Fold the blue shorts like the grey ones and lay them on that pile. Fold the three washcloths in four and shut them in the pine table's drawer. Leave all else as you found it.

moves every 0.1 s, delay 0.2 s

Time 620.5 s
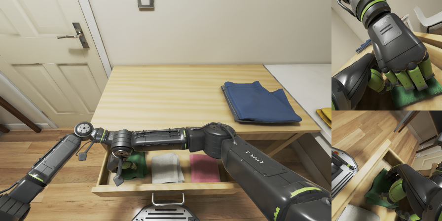C549 R457653302535594507406535495048t515514625i521578625m504577625r487577622l472578610e539594303 L459652321541591494409540495050t515486624i521420625m504421625r487423622l474417608e393611257 E500549

R502498500 L500498499i500501500l500501500
L500497499
R501497499 L501497499l499503501
R501494499500501502500 L502495499500500503500l499503501
R502490499500500505500 L502491499500500505500l499503501
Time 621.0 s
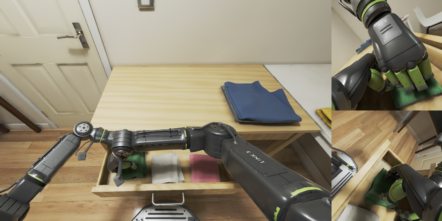C549 R457653302534594508406534495048t515515624i521578625m504578625r488579622l472581609e539594303 L459651321541591494409540495049t515485624i521422626m504421625r487421622l474416608e393611257 E500549

R503486499500500506500 L503486499500500506500
R503483499500500506500 L503483499500500506500
R502481499500500507500 L502481499500500506500
R502480498500500506500 L503480498500500506500
R503480498500500504500 L503480499500500505500
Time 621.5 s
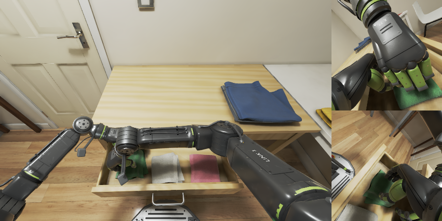C549 R458645301524597507403524495048t515515624i521578625m504578625r488579622l472581609e545594304 L460644321531595494405530495049t515485624i521422626m504421625r487421622l473419609e390608259 E500549

R503480498500500503500 L503480499500500504500
R503479499500500503500 L503479499500500503500
R503478499500500503500 L503478498500500502500
R504477498500500503500 L503477499500500502500
R504477498500500503500 L504476499500500503500
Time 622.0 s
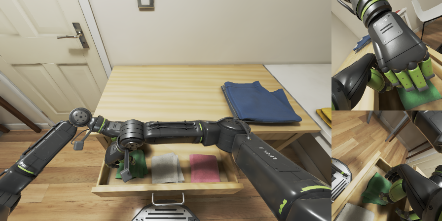C549 R458636301517598508402518495048t515515624i521578625m504578625r488579622l472581609e548592306 L461635320524597494403524495049t515485624i521422626m504421625r487421622l473419609e389604262 E500549

R504476499500500502500 L504476499500501503500
R504474499500500502500 L504475498500501503500
R505473498500500503500 L505473498500500503500
R504475498500500503500 L505474499
R503484498 L503483499500500501500
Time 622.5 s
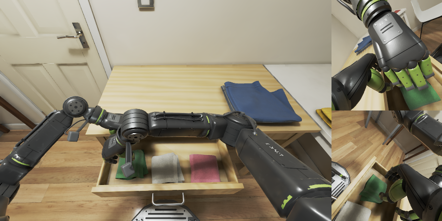C549 R460623300512599507401513495048t515515624i521578625m504578625r488579622l472581609e551587308 L462622320519598493402519495049t515485624i521422626m504421625r487421622l473419609e388600267 E500549

hold
hold
hold
R510496499501502501500t500495500i500506500m500506500r500506500l501503500e510496501 L500498500500499502500t500488500i500512500m500512500r500512500l500511500
R520493499501504502500 L498496501500499503500
R530491500502506502500l500503500 L496494503501498504500t500489500i500511500m500512500r500511500l500511500
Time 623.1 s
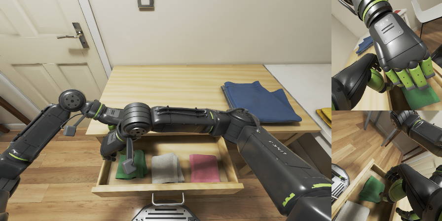C549 R461617300511599507401511495048t515515624i521578625m504578625r488579622l472581609e552585309 L463617320518598494402517495049t515485624i521422626m504421625r487421622l473419609e388598270 E500549

R536491500502507502500t500498500l500503500 L495494504501498505500t500497500
R538490500502508502500 L495494504501498506500t500497500
R537491501502509502500 L495495505502496506500i500502499m500501499
R537491503501508502500 L495496504504492504500t501494499i500504499m500502499
R537492505500508502500 L495496504506489501500t500499500i501500500m500499500
